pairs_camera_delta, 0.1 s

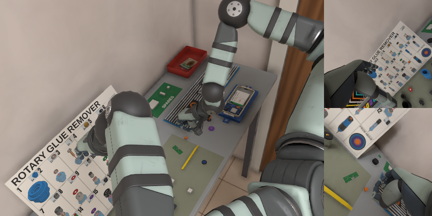R 92 82 1063, 10 70 71, -78 -38 49, 0, tips 14 33 90, 16 45 91, 6 36 60, -8 34 54. L -135 117 679, 11 70 71, 83 32 -45, 81, tips 13 10 103, 18 -89 104, 3 -89 105, -11 -90 102. Base. Camera 879, -11 -69 -71

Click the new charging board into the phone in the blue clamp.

R: position x=-14 y=+21 z=-7 rotation rx=+0.6 ry=+3.3 rz=+3.4 grip=+5 thumb thumb_x=+0 thumb_y=-5 thumb_z=+0 index index_x=-1 index_y=+6 index_z=+0 middle middle_x=+0 middle_y=+0 middle_z=+1 ring ring_x=+0 ring_y=+0 ring_z=+1 | L: position x=-1 y=+1 z=+0 | base forward=+0 left=+0 turn_left=+0.0
